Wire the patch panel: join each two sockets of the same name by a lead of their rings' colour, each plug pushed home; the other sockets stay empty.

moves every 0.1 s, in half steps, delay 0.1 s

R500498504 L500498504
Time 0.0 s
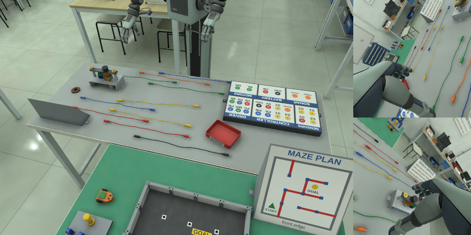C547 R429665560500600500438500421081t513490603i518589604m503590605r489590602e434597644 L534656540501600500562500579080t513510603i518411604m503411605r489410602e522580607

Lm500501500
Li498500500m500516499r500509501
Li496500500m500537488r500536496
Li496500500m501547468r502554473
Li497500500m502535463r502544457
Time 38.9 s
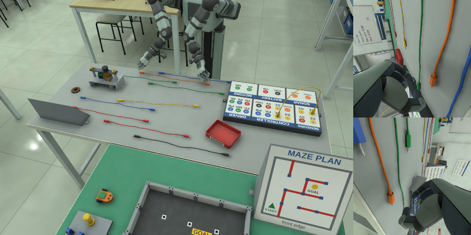C547 R430722570435572524465500406014t515521591i514558591m505537562r491534556e462636625 L536722532566572478531500595014t514479590i514442591m505463562r491466555e540630580

hold
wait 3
R498516502500498502500 L502518502
R498536502 L502536500500502498500
R498546502 L502546500
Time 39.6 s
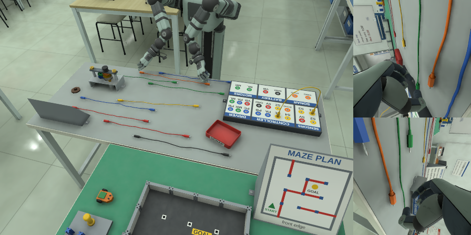C547 R430725570434572524466500406014t515521591i514558591m505537562r491534556e462639623 L536726532566572478532500595014t514479590i514442591m505463562r491466555e539633579

R498544502 L502542500
R500534502 L502532504
R502522502 L500520504
R502510504 L500510502
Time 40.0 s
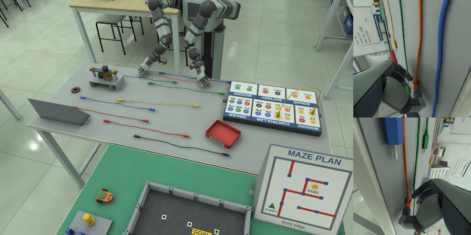C547 R430733570434572524466500406014t514521590i514558591m505537562r491534556e462645621 L536733531566572478532500595014t514479590i514442591m505463562r491466555e537639578

hold
Rt500499500
Li500500501
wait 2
Rt501501500i500499500 Lt501499500i500501500
Rt501504500i501495500 Lt501495500i501505500
hold
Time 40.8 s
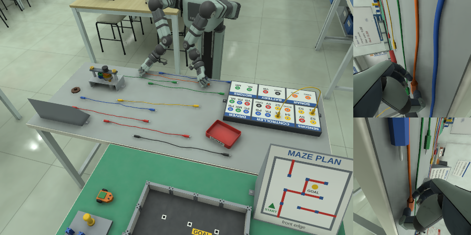C547 R430733570434572523466500406014t514521590i514558591m505537562r491534556e462645621 L536733531566572477532500595014t514479590i514442591m505463562r491466555e536639578

Rt501504500
Ri500495500 Li500505500
Lt500498500
Rt500502500i500495500 Li500504500
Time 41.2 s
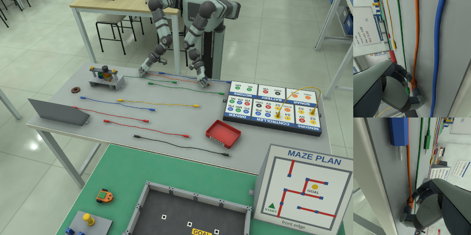C547 R430733570434572523466500406007t514525590i515553591m505537562r491534556e462645621 L536733531566572477532500595007t514475590i515447591m505463562r491466555e536639578

Rt500502500i500495500 Lt500498500i500505500
Rt500503500 L502502504t501497500
Rt500501499i500498499 Lt501499499i501502499
Rt501508496i502492495m500500498r500500498 Lt501492496i501508496m500500498r500500498
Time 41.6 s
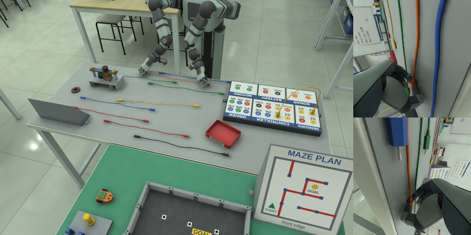C547 R430733570434572523466499406004t514527590i515550592m505537562r491534556e462645621 L536733531566572477532500595004t514473591i515450592m505463562r491466555e536639578

Rt502514492i503486491m500500497 Lt502486492i503513491m500500497
Rt502515492i503485491r500500497 Lt502485492i503514491r500500498
R502492502t502516492i503485492m500500497 L498494504t502484492i503515491m500500497r500500498
R506482502t502515493r500500498 L496482504r500500498
